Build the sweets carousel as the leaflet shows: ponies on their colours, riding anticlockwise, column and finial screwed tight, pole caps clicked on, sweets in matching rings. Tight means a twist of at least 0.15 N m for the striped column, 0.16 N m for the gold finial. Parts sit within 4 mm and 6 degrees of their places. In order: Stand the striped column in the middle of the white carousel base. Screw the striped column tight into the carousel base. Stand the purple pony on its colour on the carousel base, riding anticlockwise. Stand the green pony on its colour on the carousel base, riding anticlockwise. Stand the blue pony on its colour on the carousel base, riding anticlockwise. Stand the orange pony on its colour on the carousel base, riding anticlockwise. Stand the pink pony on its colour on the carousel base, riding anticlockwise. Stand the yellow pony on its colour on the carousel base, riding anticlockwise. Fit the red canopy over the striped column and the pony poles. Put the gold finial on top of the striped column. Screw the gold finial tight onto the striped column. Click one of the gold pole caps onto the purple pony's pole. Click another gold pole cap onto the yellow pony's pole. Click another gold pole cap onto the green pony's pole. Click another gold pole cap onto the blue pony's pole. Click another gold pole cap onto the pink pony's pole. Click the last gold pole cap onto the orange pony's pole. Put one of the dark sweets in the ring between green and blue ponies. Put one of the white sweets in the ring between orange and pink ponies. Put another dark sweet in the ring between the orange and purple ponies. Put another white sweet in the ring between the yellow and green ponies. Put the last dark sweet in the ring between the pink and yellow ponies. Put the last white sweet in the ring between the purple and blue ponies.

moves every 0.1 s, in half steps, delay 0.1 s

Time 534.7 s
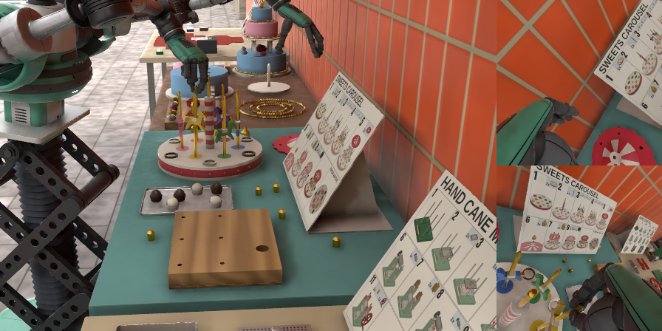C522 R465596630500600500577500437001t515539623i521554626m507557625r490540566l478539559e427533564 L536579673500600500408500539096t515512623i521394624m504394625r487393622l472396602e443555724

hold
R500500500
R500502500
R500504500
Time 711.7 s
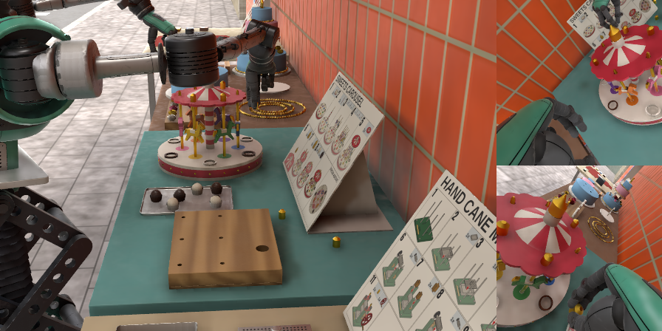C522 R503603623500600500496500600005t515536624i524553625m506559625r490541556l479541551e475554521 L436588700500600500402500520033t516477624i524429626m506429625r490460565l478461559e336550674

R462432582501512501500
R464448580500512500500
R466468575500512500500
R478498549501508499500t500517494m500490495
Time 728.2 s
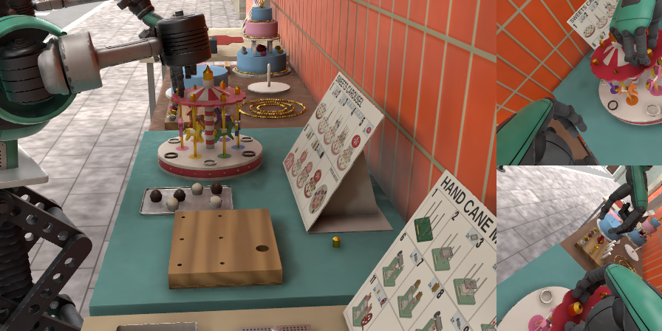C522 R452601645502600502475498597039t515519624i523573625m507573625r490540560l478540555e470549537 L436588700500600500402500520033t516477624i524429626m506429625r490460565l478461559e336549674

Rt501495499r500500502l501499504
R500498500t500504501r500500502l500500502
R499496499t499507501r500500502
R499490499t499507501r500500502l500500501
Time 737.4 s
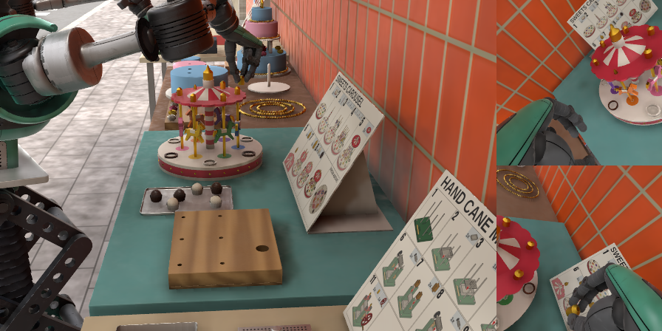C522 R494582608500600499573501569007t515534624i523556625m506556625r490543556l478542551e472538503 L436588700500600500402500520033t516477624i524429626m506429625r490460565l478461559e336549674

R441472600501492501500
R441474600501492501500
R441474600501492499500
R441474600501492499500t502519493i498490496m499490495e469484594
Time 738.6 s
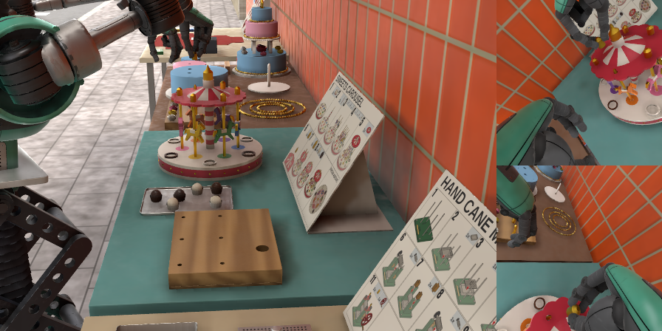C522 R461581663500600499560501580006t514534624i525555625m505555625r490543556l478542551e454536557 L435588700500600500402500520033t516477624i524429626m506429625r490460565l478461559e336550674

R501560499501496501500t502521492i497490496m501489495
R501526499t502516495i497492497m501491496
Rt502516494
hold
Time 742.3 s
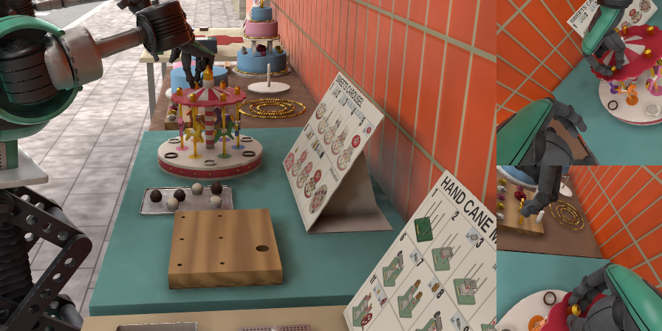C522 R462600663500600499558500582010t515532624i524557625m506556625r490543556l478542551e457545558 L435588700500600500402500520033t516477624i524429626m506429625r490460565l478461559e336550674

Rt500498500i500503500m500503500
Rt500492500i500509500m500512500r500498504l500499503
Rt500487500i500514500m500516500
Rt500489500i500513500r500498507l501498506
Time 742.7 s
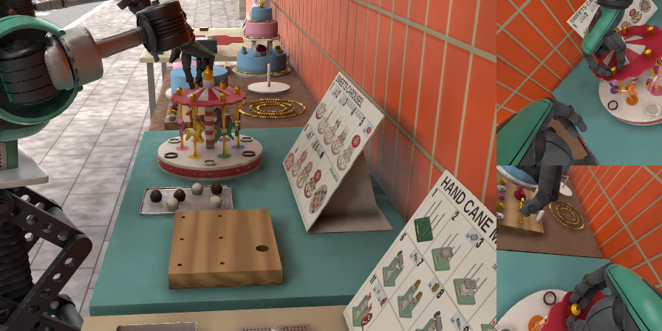C522 R462601663500600499558500582021t515528624i524564625m506563625r490542558l478541552e457545558 L436588700500600500402500520033t516477624i524429626m506429625r490460565l478461559e336550674

Rt500494500m501508500r500500504l500499504
Rr500500504l500500503
Rr500500502l500500502
R499498499r500500502
Rr500500502
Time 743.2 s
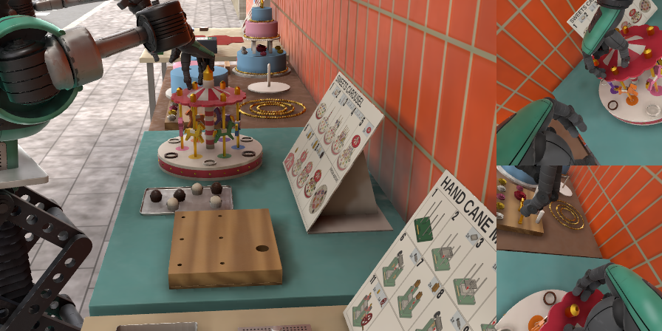C522 R462601663500600499558500582040t515519624i524574625m506574625r490541563l478540557e457545558 L436588700500600500402500520033t516477624i524429626m506429625r490460565l478461559e336550674

R500486500l501500501
R500470500r500499501
R497444497500500503500r500499501
R493422490503498506500l500499501
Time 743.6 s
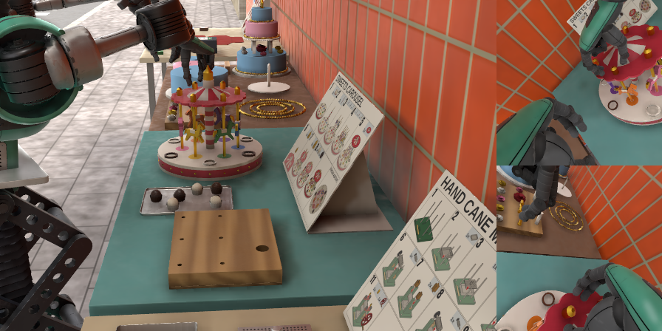C522 R462598663500600499558500582040t515519624i524574625m507575625r490541566l479540559e457544558 L436588700500600500402500520033t516477624i524429626m506429625r490460565l478461559e336550674

R483418471506496509500e517460463
R465434444507496510500
R460464419507496510500
R466496402507496510500
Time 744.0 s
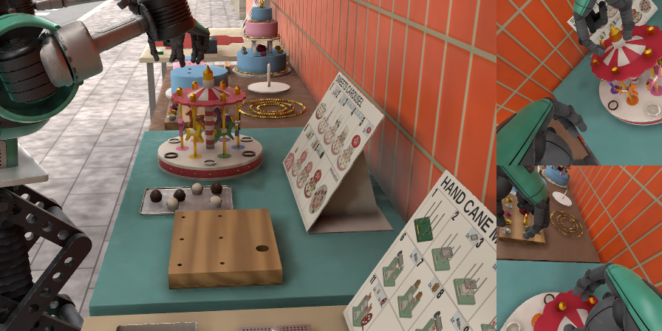C522 R457582656495600503556500583040t515519624i524574625m507575625r490540566l479539560e460537551 L436588700500600500402500520033t516477624i524429626m506429625r490460565l478461559e336549674

R486516394507496513500
R507524393505496514500e547518385
R528528391504496513500e537520383
R541526393506494511500
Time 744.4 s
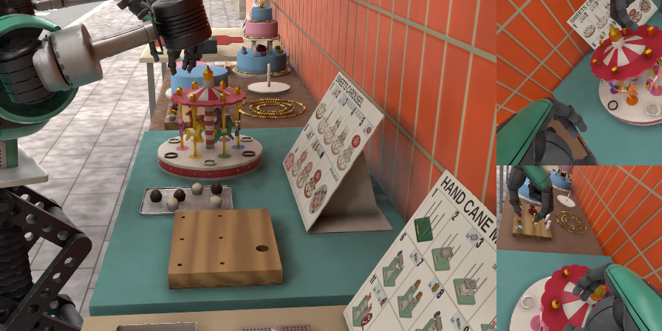C522 R455585635487599508554500584040t515519624i524574625m507575625r490540566l479539560e470538530 L436588700500600500402500520033t516477624i524429626m506429625r490460565l478461559e336549674

R548524397506494511500
R554528400504494513500
R554534403504496513500e499540387
R554542406506496511500e489538394
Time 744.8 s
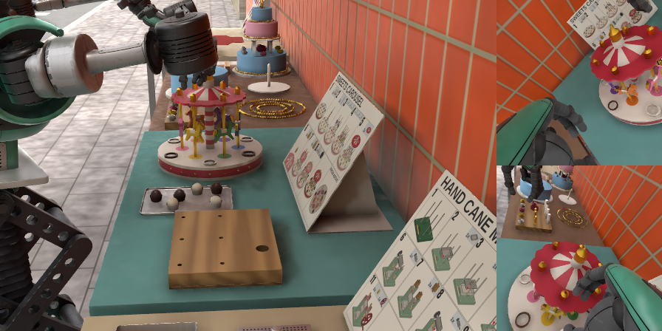C522 R465590615480597512551500586040t515519624i524574625m507575625r490540566l479539560e474545506 L436588700500600500402500520033t516477624i524429626m506429625r490460565l478461559e336550674

R551552412506496511500e482538398
R549560416506494511500e477538413
R543576424504494513500e477542428
R539584434506496511500e477538442
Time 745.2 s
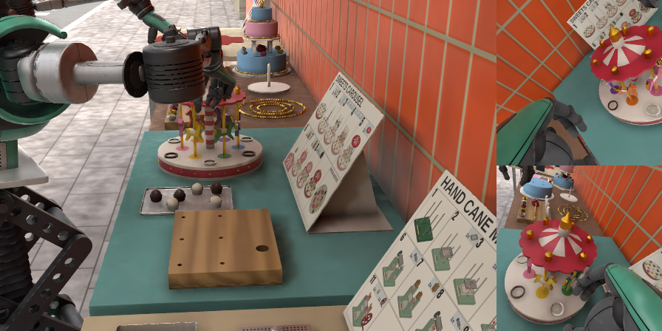C522 R474601598472595515548500588040t515519624i524574625m507575625r490540566l479539560e471553486 L435588700500600500402500520033t516477624i524429626m506429625r490460565l478461559e336549674

R535592447507496513500
R526602458506496511500
R519608468506496511500
R513604479506496511500
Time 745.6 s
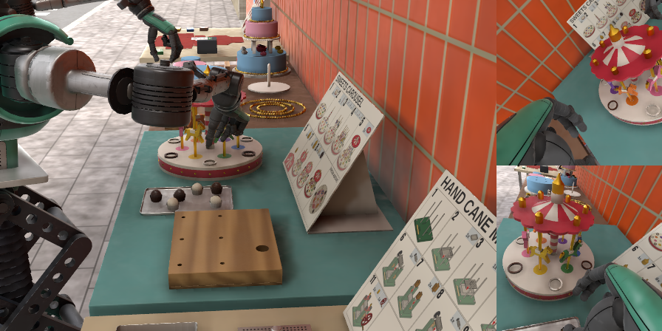C522 R480620588463591518545501589040t515519624i524574625m507575625r490540566l479539560e467560476 L436588700500600500402500520033t516477624i524429626m506429625r490460565l478461559e336549674

R510590487506496509500
R504566496503498506500
R501538499
hold
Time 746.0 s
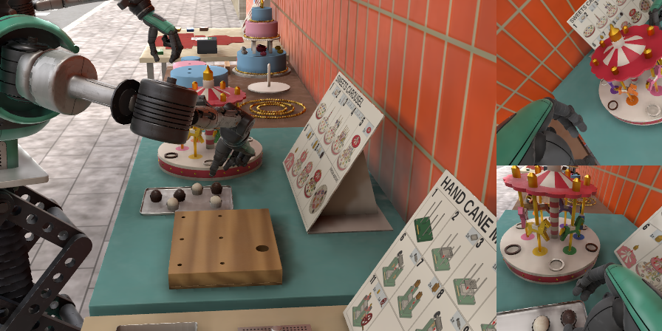C522 R481635585458589520543501590040t515519624i524574625m507575625r490540566l479539560e467567477 L436588700500600500402500520033t516477624i524429626m506429625r490460565l478461559e336549674

R499502499
hold
hold
R496510504t500503500i500498500m500497500e504498507
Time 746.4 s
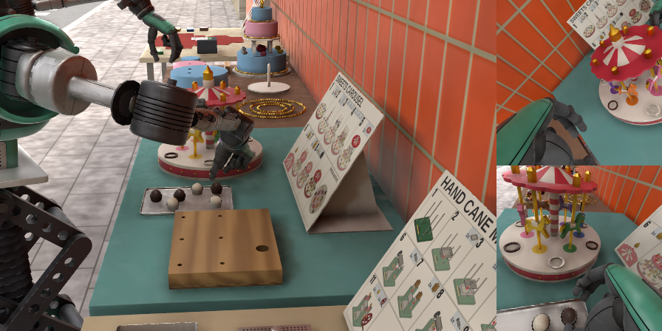C522 R481637585458588520543501590040t515519624i524574625m507575625r490540566l479539560e467568478 L436588700500600500402500520033t516477624i524429626m506429625r490460565l478461559e336549674

R491524508t500505500i500496500m500495500e506502511
R491538508i500496500e507510516
R494544506t500504500i500496500m500495500
R497538503t500504500i500496500m500495500
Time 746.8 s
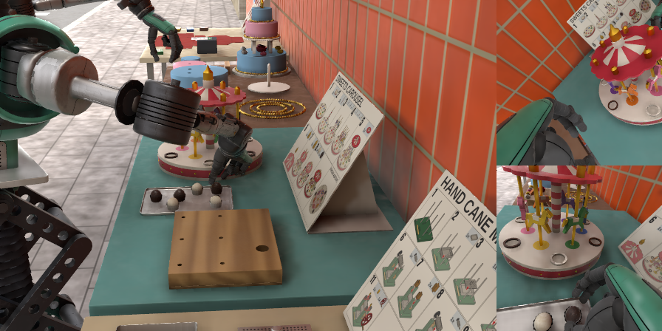C522 R480643587458588520543501590032t515523624i524570625m507570625r490540566l479539560e468568480 L436588700500600500402500520033t516477624i524429626m506429625r490460565l478461559e336549674

R499526501i500496500m500495500
Rt500504500i500496500m500495500
R500504500t500504500i500496500m500495500
Rt500499500i500496500m499500500
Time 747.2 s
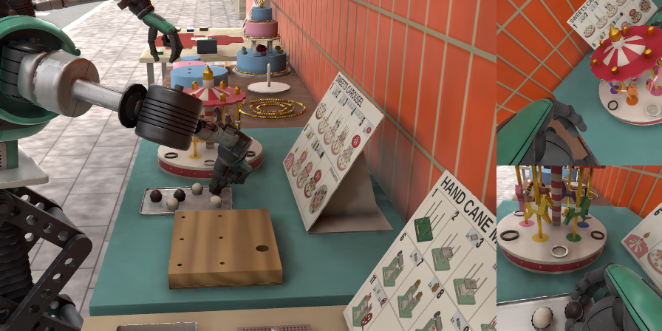C522 R480647587458588520543501590025t515526624i524566625m507565625r490540566l479539560e468571481 L436588700500600500402500520033t516477624i524429626m506429625r490460565l478461559e336550674

Ri500496500m500501500
Rt500505499i500499500m500497499r500500499
R499500499t500507499r500500497l500501498
Rl501500497
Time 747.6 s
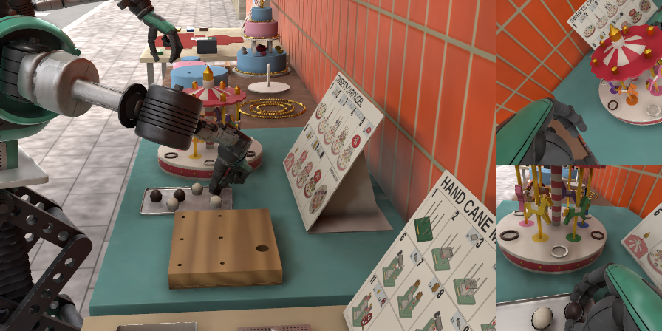C522 R480647587458588520543501590023t515526624i524564626m506564625r490540566l479539560e468571481 L436588700500600500402500520033t516477624i524429626m506429625r490460565l478461559e336550674

Rt500503500m500499500r500500499l500500499
Rt500498500m500501500r500500502l500500501
Rt500497500i500500499l500500502
Rt500497500i500501500m500502500
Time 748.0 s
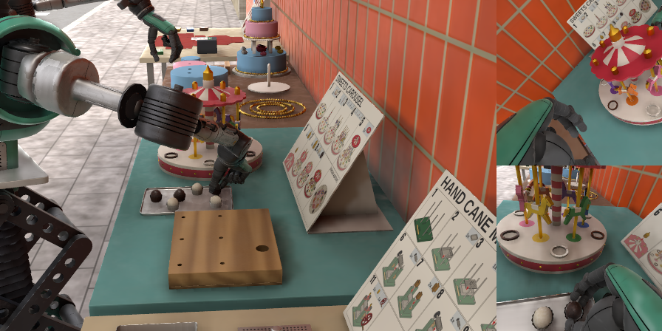C522 R480647587458588520543501590024t515526625i524565626m507565626r490540565l478539558e468571481 L436588700500600500402500520033t516477624i524429626m506429625r490460565l478461559e336550674

Rt500497500i500502500m500503500
Rt500497500i500503501m500504500
Ri500506500m500505500
Rt500500499i500505500
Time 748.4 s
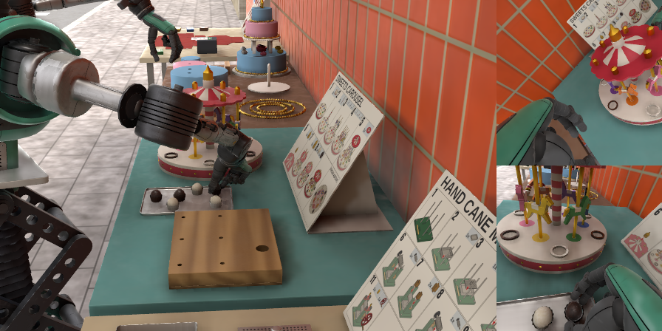C522 R480647587458588520543501590030t515522625i524567626m507568626r490540566l479539559e468571481 L436588700500600500402500520033t516477624i524429626m506429625r490460565l478461559e336550674

Rt500501500
Ri500501500
R499498501
R496496501
R494496503
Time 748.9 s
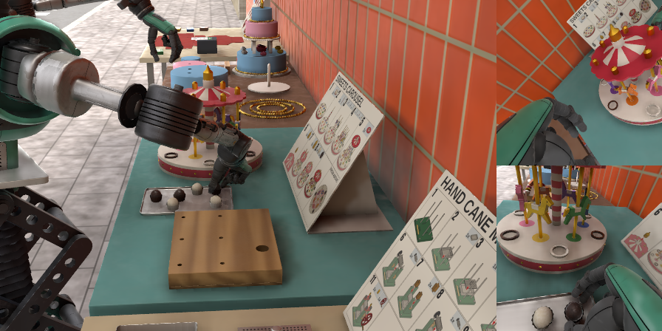C522 R480647587458588520543501590033t515523624i524571626m507571626r490540566l479539559e468571481 L436588700500600500402500520033t516477624i524429626m506429625r490460565l478461559e336550674

hold
hold
hold
Rt500506500i500494500m500494500
hold
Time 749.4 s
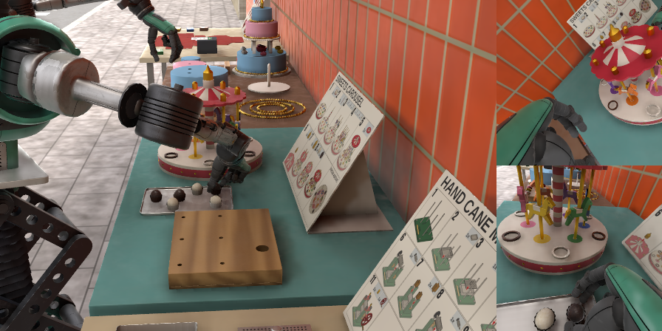C522 R479647587458588520543501590033t515523625i524571626m507571626r490540566l479539559e468571481 L436588700500600500402500520033t516477624i524429626m506429625r490460565l478461559e336550674

Ri500494500m500494500
Rt500501500i500494500m500499500
Ri500494500m500499499
Ri500494500
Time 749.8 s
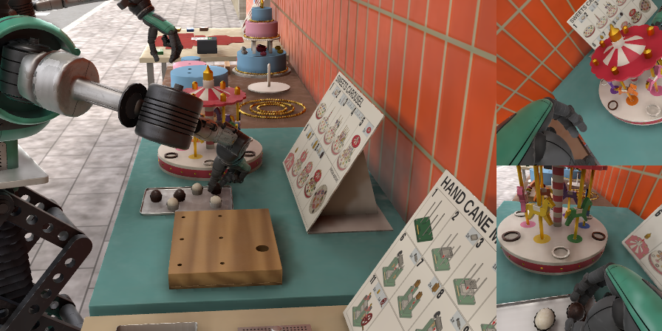C522 R479647587458588520543501590024t515527625i524563626m507567626r490540566l479539559e468571481 L436588700500600500402500520033t516477624i524429626m506429625r490460565l478461559e336550674

Ri499494499
Rt500506499i499498499m500497499
Rt501508498m500497499r500501498l500501498
Rm500497499r500500497
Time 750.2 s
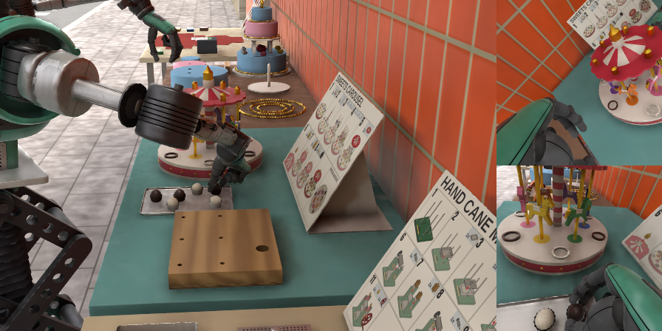C522 R479647587458588520543501590022t515526625i524560626m507566625r490540566l479539559e468571481 L436588700500600500402500520033t516477624i524429626m506429625r490460565l478461559e336550674

Ri500498499l501500497
Rt500506499i499497499r500500497l500500498
hold
hold
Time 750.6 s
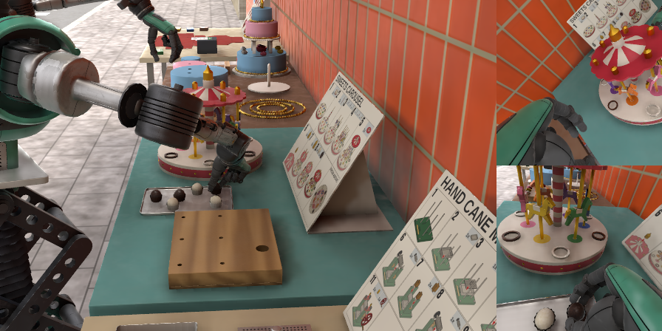C522 R479647587458588520543501590021t515527625i524561625m507566625r490540562l479540556e468571481 L436588700500600500402500520033t516477624i524429626m506429625r490460565l478461559e336550674

R500480500
R500458503
R510434519
R522426537
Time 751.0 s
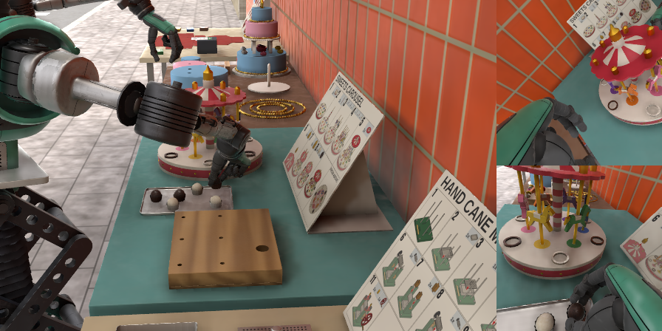C522 R479642588458589520543500590021t515527625i523561625m507566625r490540561l478540556e468569480 L436588700500600500402500520033t516477624i524429626m506429625r490460565l478461559e336550674

R540436564e522484551
R553456586e529494581
R558470597e527502599
R558474600501500501500e520506604
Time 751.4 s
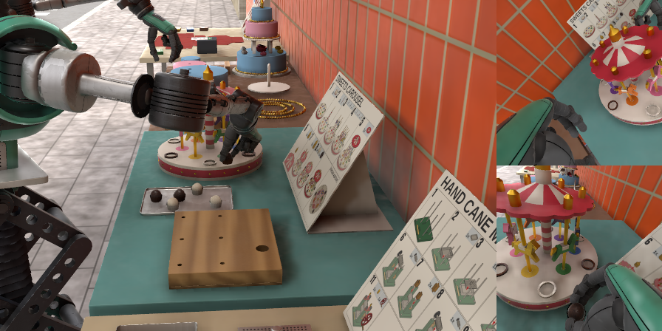C522 R488631601458588519543501590021t515527625i523561625m507566625r490540561l478540556e472567490 L435588700500600500402500520033t516477624i524429626m506429625r490460565l478461559e336549674

R558472597e513506608
R557476596501500499500e506508612
R545492593e496512613
R530514585
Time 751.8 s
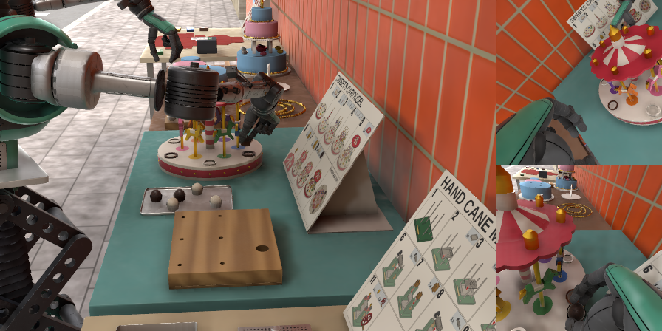C522 R499626621457588520543501591021t515527625i523561625m507566625r490540561l478540556e475568511 L436588700500600500402500520033t516477624i524429626m506429625r490460565l478461559e336550674

R511528560
R495534530
R493522507
R496510499
